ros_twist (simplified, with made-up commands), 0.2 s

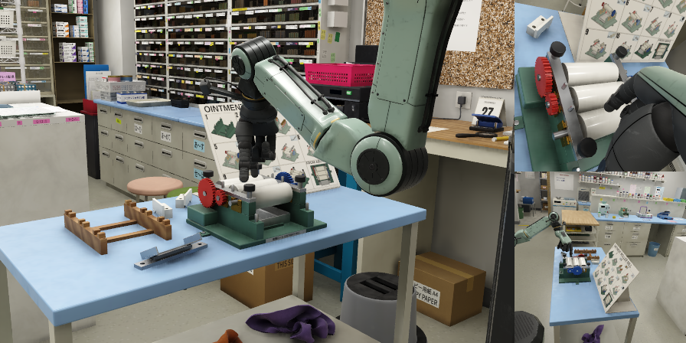R 442 -192 154, -4 15 -99, 24 -96 -16, 82, tips 20 -13 148, 20 125 148, 8 53 90, -13 48 80. Base. Camera -34 867 420, 39 -89 -22, -92 -40 2

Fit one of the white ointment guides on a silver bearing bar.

twist: {linear: {x: 0.131, y: -0.034, z: 0.057}, angular: {x: -0.06, y: 0.01, z: 0.20}}
gripper: {position: 0.075}
thumb: {thumb_x: 0.000, thumb_y: 0.034, thumb_z: 0.003}
index: {index_x: -0.001, index_y: -0.046, index_z: 0.006}
middle: {middle_x: 0.000, middle_y: 0.000, middle_z: 0.000}
ring: {ring_x: 0.000, ring_y: 0.000, ring_z: 0.000}
cmd_vel: {linear: {x: 0.000, y: 0.000}, angular: {z: 0.00}}
